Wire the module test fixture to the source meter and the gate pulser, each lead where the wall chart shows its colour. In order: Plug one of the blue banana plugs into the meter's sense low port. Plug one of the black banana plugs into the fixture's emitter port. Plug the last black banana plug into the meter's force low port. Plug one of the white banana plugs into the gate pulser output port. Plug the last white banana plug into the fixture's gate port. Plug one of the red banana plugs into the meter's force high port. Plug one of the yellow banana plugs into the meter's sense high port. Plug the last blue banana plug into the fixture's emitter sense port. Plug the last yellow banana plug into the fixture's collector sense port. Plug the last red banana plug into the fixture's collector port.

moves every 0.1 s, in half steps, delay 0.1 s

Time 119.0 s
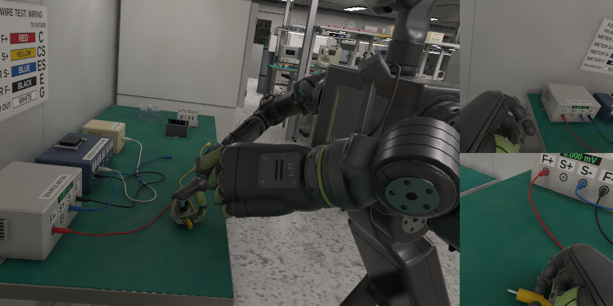C518 R490626475514588454404501472001t518534606i519556608m507544568r490540560l479540555e547556561 L508544358485558580599508513014t517473607i518433608m506456574r490460566l479461560e607550309

R480466490497536495500m500500497r500501497l500501498
R470476483497536495500t501503499i501497498m500500497l500501498
R464482479497536495500i501496498m500501498l500501498
R459488476497536495500r500501499
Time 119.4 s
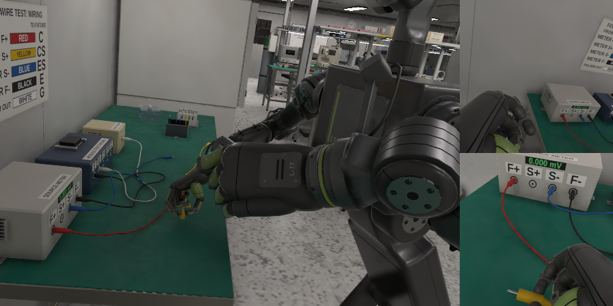C518 R485620472505587450400504495001t517534606i518557608m507544564r490541558l478541552e555567557 L508543358485558580599508513014t517473607i518433608m506456574r490460566l479461560e607550309

R459490476497534495500r500502499
R459490476497534495500
R459490476497536495500
R459492476497536495500
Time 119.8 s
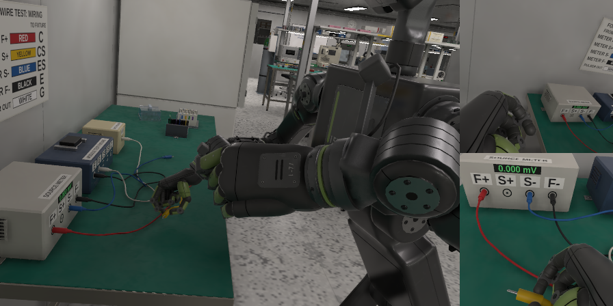C518 R476617467495586449403507522002t518534606i519557608m507545563r490542556l478542551e553583544 L508543358485558580599508513014t517473607i518433608m506456574r490460566l479461560e607550309

R459490476497536497500
R459490476497536495500
R460490474497536495500e459532426
R458490473497536495500t500504498
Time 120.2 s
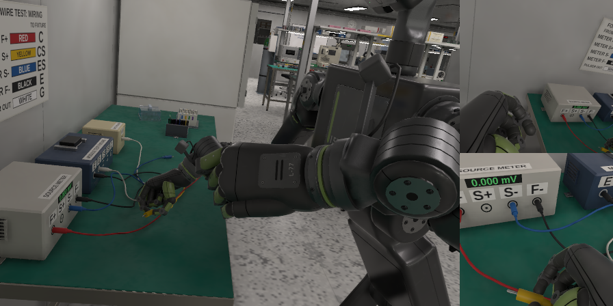C518 R465615461482585450415512551002t518534606i519557608m507545563r490543556l478542551e547594527 L508544358485558580599508513014t517473607i518433608m506456574r490460566l479461560e607550309

R459490476497536495500
R459490476497534495500
R459490476497536495500t501503498
R459490476497536495500
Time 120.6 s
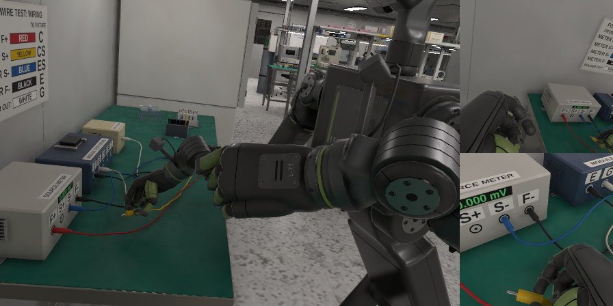C518 R455614455472584454432516571002t517534606i519557608m507545563r490543556l478542551e538599510 L508544358485558580599508513014t517473607i518433608m506456574r490460566l479461560e607550309

R459490476497536495500
R459494478497536495500
R459496478497536495500e452478444
R457502481497536495500e448470458
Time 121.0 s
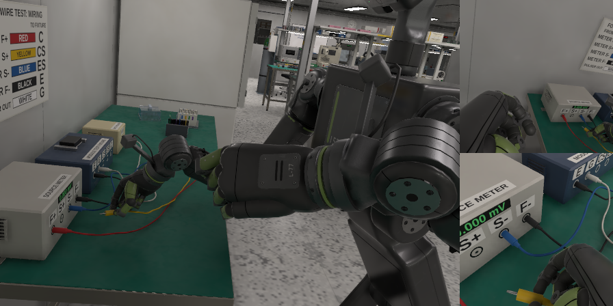C518 R445612450463585461455520587001t518534606i519557608m507545563r490543556l478542551e529598493 L508544358485558580599508513014t517473607i518433608m506456574r490460566l479461560e607550309

R455506489497536495500e453472453
R455514491497534495500e464474446
R456518493497532495500t501503499e468472447
R464518496497530497500e472472454
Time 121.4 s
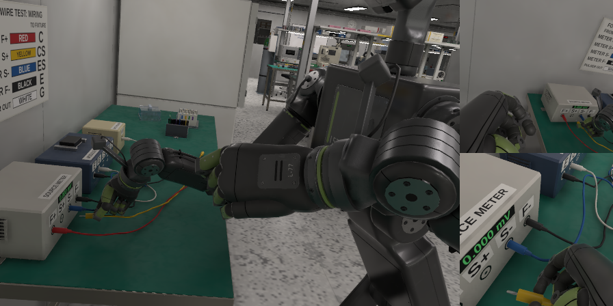C518 R435615447457585471480523595001t518534606i519557608m507545563r490543556l478542551e519592482 L508544358485558580599508513014t517473607i518433608m506456574r490460566l479461560e607550309

R471516498497524497500t501504498i501495497
R484508499498514499500
Rt501503499i501496498
R501498502500500500500i500496498
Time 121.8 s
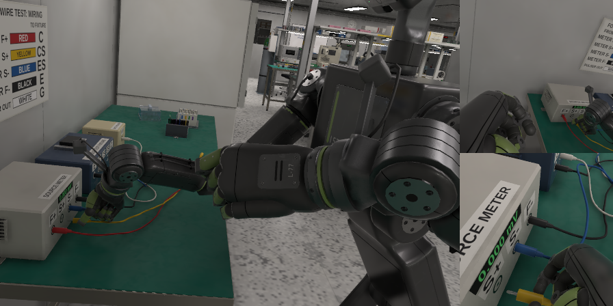C518 R429618447454586476495524597001t518534606i519557608m507545563r490543556l478542551e514587475 L508544358485558580599508513014t517473607i518433608m506456574r490460566l479461560e607549309

hold
hold
hold
R495496503500508500500
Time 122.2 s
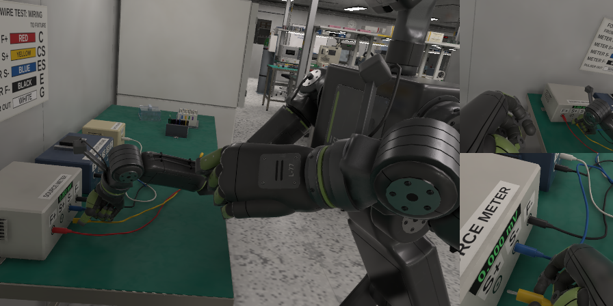C518 R429618447455586476495524597002t518534606i518557608m507545563r490543556l478542551e514587475 L508544358485558580599508513014t517473607i518433608m506456574r490460566l479461560e607549309

R489494501500514500500
R487494500500510500500
R487496500
R489498501
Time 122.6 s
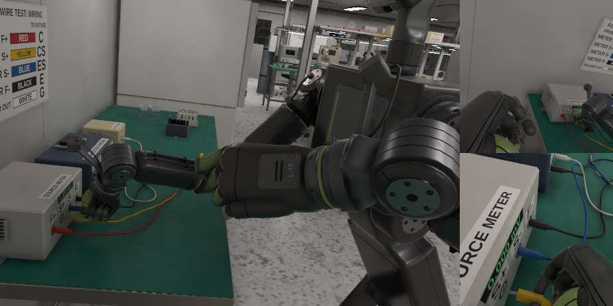C518 R426617447453586479501524597002t518534606i518557608m507545563r490543556l478542551e512585472 L508544358485558580599508513014t517473607i518433608m506456574r490460566l479461560e607549309

R489498501
R493498502
hold
Rt501504498
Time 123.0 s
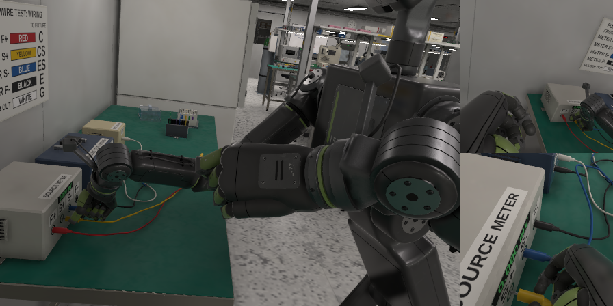C518 R425617447453586479501524597002t518534606i518557608m507545563r490543556l478542551e511583471 L508543358485558580599508513014t517473607i518433608m506456574r490460566l479461560e607549309

Rt501505498i501495498
Rt501507496i501493496
R499498502t502512494i502489493
R498498501t503516491i504485490
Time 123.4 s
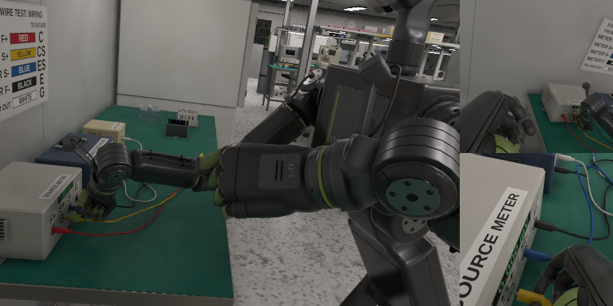C518 R424617447453586479501524597001t517535606i518557608m507545563r490543556l478542551e511583471 L508544358485558580599508513014t517473607i518433608m506456574r490460566l479461560e607550309

R494498500t503517491i504484490
R489496501i504483490
R487496500
R488496499t503517490m500500499
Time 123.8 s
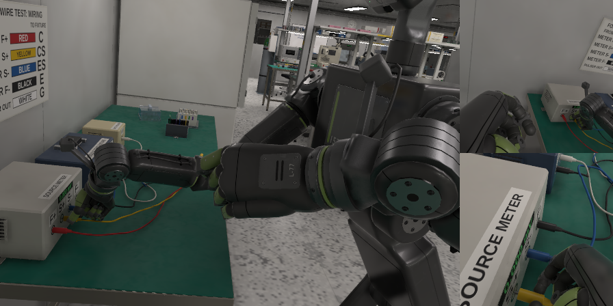C518 R423617446453586479501524597000t517535606i519557608m507545563r490543556l478542551e510582471 L508544358485558580599508513014t517473607i518433608m506456574r490460566l479461560e607550309

R484494497i504483489
R482494497
R486494498
hold
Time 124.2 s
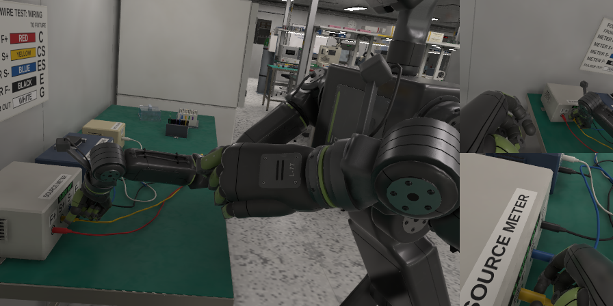C518 R422617446454586480502524597000t516536605i518557608m507545562r490543556l478542551e508580469 L508543358485558580599508513014t517473607i518433608m506456574r490460566l479461560e607550309

hold
R494494500
R498496501
R501496502
R505498504
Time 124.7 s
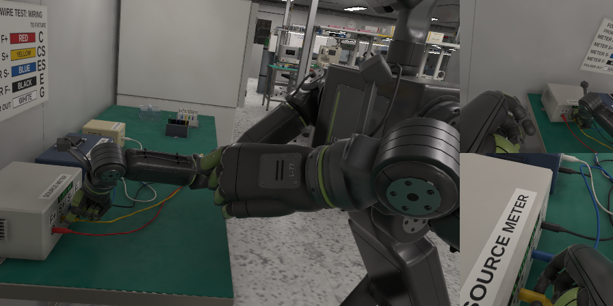C518 R422617446453586479502524597000t517536605i518557608m507545562r490543556l478542551e509580470 L508544358485558580599508513014t517473607i518433608m506456574r490460566l479461560e607550309

R505498504
hold
Rt503513493i503486492r499501499l500500499
Rt502509496i502490495m500501499
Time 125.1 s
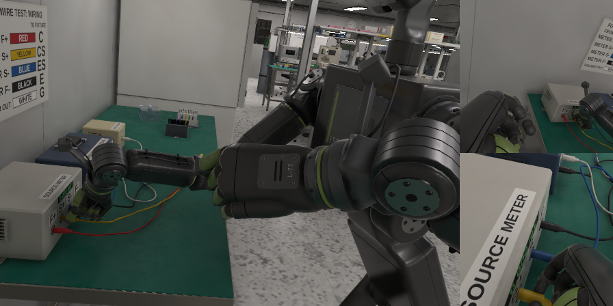C518 R422617446453586479501524597000t518535606i519556608m507545562r490543556l478542551e509581470 L508544358485558580599508513014t517473607i518433608m506456574r490460566l479461560e607549309

Rt502507497i502492496
hold
R503498503m500500501
R503498505
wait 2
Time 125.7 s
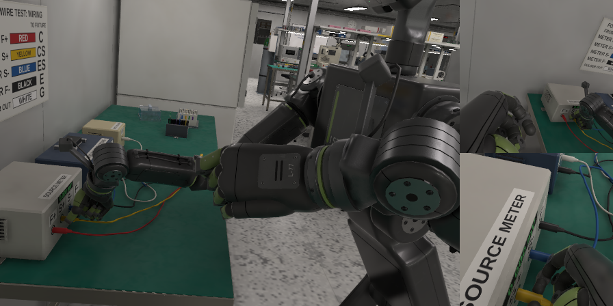C518 R422617447453586479501524597001t519535606i520556608m507546562r490544555l478542550e509582471 L508544358485558580599508513014t517473607i518433608m506456574r490460566l479461560e608549309

R499498504t500506497i500494496
R497496503t500502499i500498499
R499494502t500499500i500501500
R503494503t501497500i500503500
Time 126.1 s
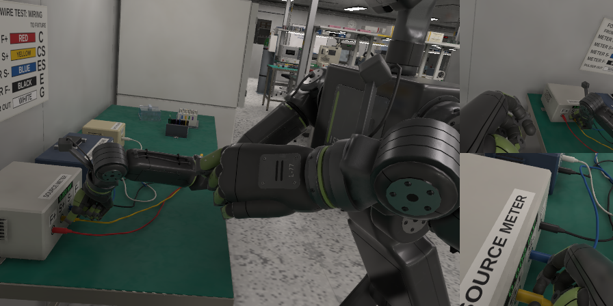C518 R422617447453586479501524597002t518534606i519557608m507546563r490544555l478542550e509581471 L508544358485558580599508513014t517473607i518433608m506456574r490460566l479461560e608549309

R507490504t501495500i500505500
R510486507t500492500i499509499m500499505r500498504l501498502
R513486506t499496500i498507500m500498507r500499504l501498505
R509486505t499499500m500498507r500498507l501497505
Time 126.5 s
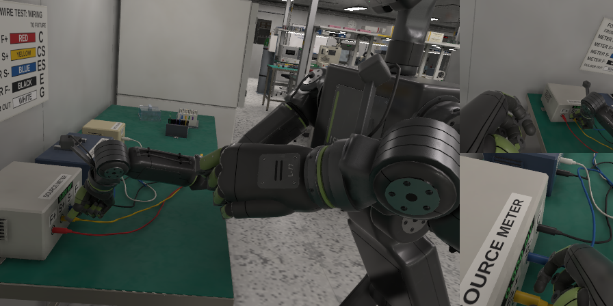C518 R423616447453586479501524597010t518529606i519562608m507545564r490543556l478541551e510582471 L508544358485558580599508513014t517473607i518433608m506456574r490460566l479461560e607549309

R505490504i499500500m500499506r500499503l500499505
Rm500500505r500500502
R501498502r500500502l500501503
Rl501500502
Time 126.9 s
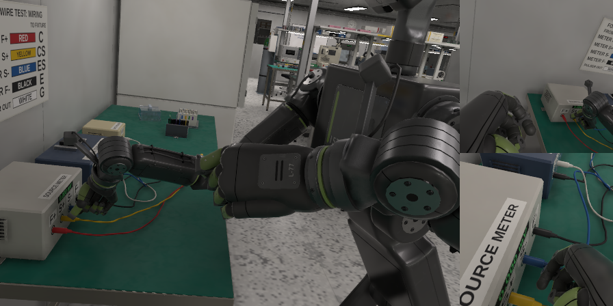C518 R425614448453586479501524597012t517528606i517566608m507543572r490541562l478539557e510583472 L508544358485558580599508513014t517473607i518433608m506456574r490460566l479461560e607549309

Rr500500502
Rr500500502l501500501
hold
R499498502l500500501
Rr500499501
hold
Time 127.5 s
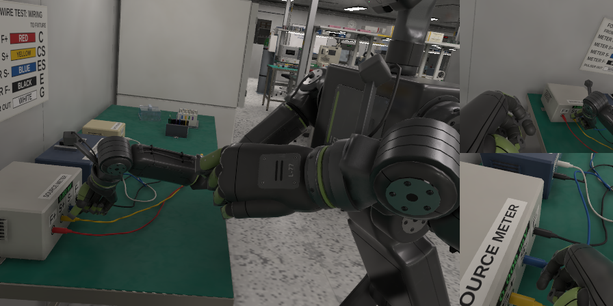C518 R424614448453586479501524597011t518528606i517566608m507543574r490541565l479539559e510583472 L508544358485558580599508513014t517473607i518433608m506456574r490460566l479461560e607549309

hold
R517476505498500501500t500498500i500502500
R533452508497500503500
R551438511496500505500e517520521
R560430509495500509500
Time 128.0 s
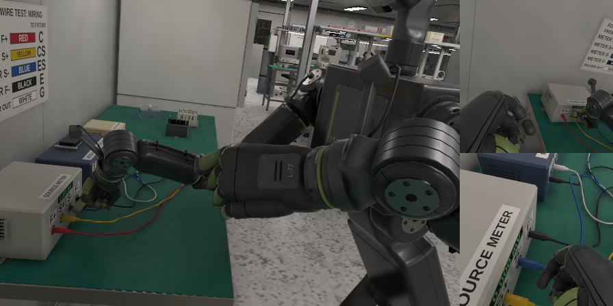C518 R428609448452585478501525597013t518527606i517567608m507544574r490540566l478539560e512584473 L508544358485558580599508513014t517473607i518433608m506456574r490460566l479461560e607549309

R557420506497500512500
R549414502497500512500e531514457
R539416503497502512500e540510418
R532424503499504510500e535498416
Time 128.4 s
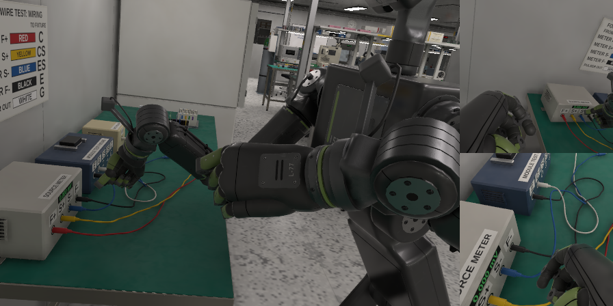C518 R439592449445580475498529596014t518526606i517568608m507544574r490540566l478539560e517588472 L508543358485558580599508513014t517473607i518433608m506456574r490460566l479461560e607549309

R524432503499502510500e523490434
R518444503498502508500e514486450
R511470505e506492471
Re503496488
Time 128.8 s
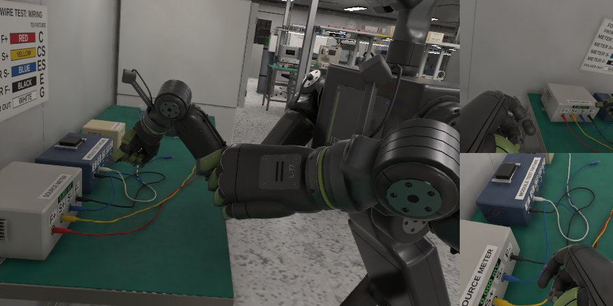C518 R445577449440576475498530595014t518526606i517568608m507544574r490540566l478539560e523587458 L508544358485558580599508513014t517473607i518433608m506456574r490460566l479461560e607550309

R501498502
hold
hold
B499497501
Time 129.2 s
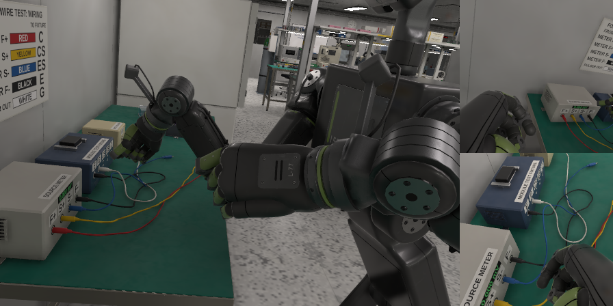C518 R445576449439576475498530595014t518526606i517568608m507544574r490540566l478539560e523587457 L508544358485558580599508513014t517473607i518433608m506456574r490460566l479461560e607550309

B497491502
B494485504
B492479505
B490473506
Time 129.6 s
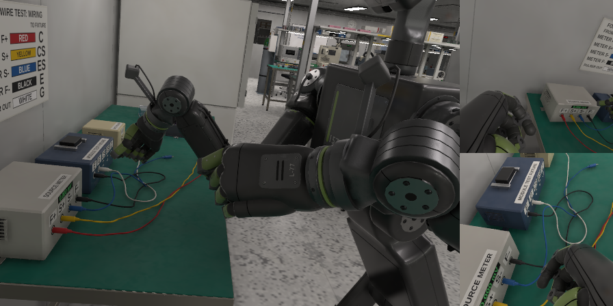C518 R445576451440576475498530595014t518526606i517568608m507544574r490540566l478539560e523587460 L508544360485558580599507513014t517473607i518433608m506456574r490460566l479461560e608549312

B488467507
B486461509
B484457511
B483453512
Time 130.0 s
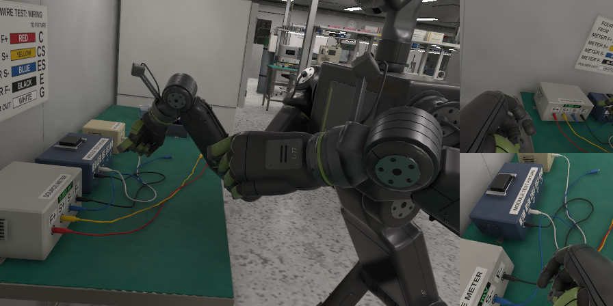C518 R445576461440576474496530595014t518526606i517568608m507544574r490540566l478539560e523587473 L510544372483558580599508515014t517473607i518433608m506456574r490460566l479461560e611549328

B481448512
B480444513
B478441514
B478438515
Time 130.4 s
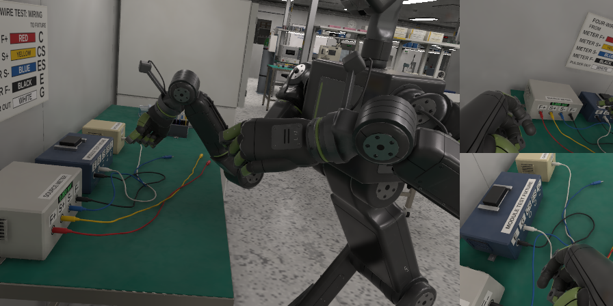C518 R445576481441576471492530595014t518526606i517568608m507544574r490540566l478539560e522587495 L514544395480558579598508519014t517473607i518433608m506456574r490460566l479461560e616549353

B477436515
B476434515
B475432516
B476432516
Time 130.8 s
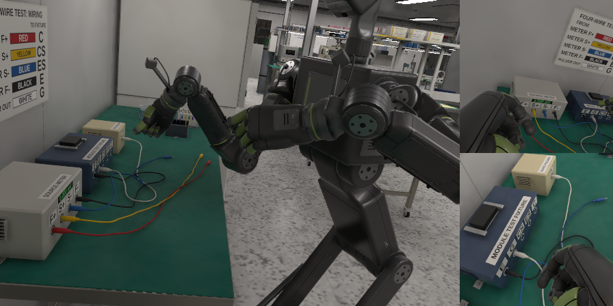C518 R443576505443576469488530595014t518526606i517568608m507544574r490540566l478539560e520587521 L516544421476558578597508524014t517473607i518433608m506456574r490460566l479461560e621550384

B476432516
B476433516
B476434516
B477435515
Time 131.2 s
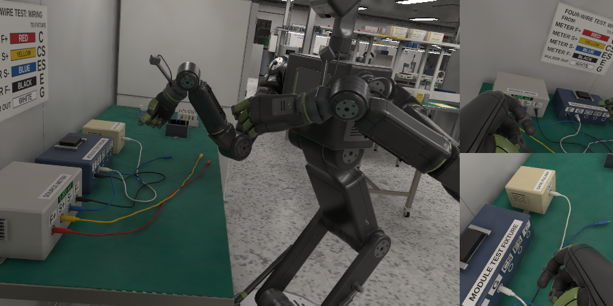C518 R441576529444576466483530594014t518526606i517568608m507544574r490540566l478539560e517587549 L518543450473558576596508529014t517473607i518433608m506456574r490460566l479461560e624550417

B478438515
B479441514
B479444513
B481448512
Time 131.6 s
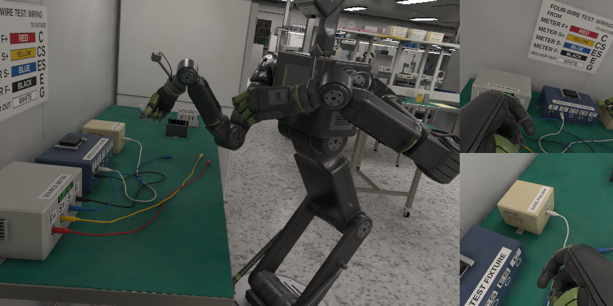C518 R437576552446576463479530593014t518526606i517568608m507544574r490540566l478539560e512587575 L518543475469558575594508533014t517473607i518433608m506456574r490460566l479461560e625550448

B483452511
B484457510
B486462509
B488467508
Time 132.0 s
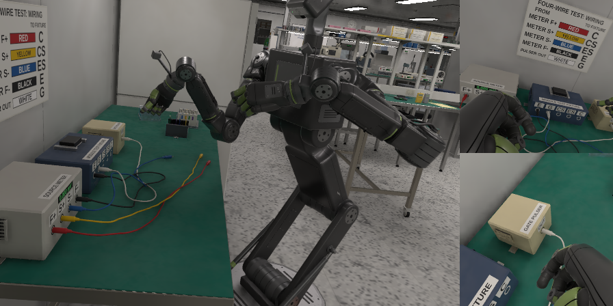C518 R434576569447576461476530592014t518526606i517568608m507544574r490540566l478539560e508587595 L517544496466558574593508536014t517473607i518433608m506456574r490460566l479461560e625550472

B490472507
B492479506
B494485504
B496491502
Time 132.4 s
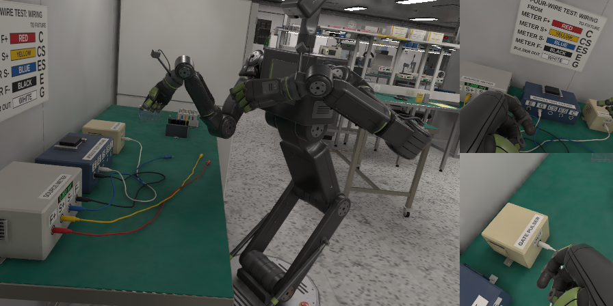C518 R432576578448576460474530592014t518526606i517568608m507544574r490540566l478539560e505587606 L516543507465558573592508538014t517473607i518433608m506456574r490460566l479461560e625550486

hold
hold
hold
hold
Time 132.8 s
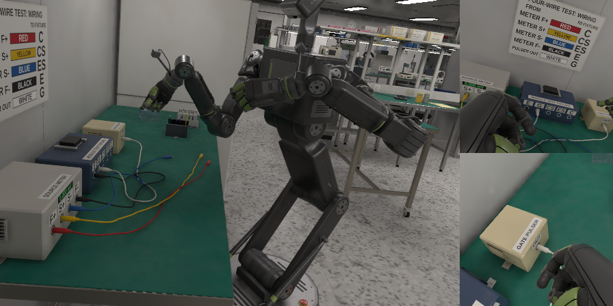C518 R431576581448576460473530592014t518526606i517568608m507544574r490540566l478539560e505587609 L516544509465558573592508538014t517473607i518433608m506456574r490460566l479461560e625550488

hold
R501498504500498500500
R502500494504488499500
R503502482509476498500e488502511
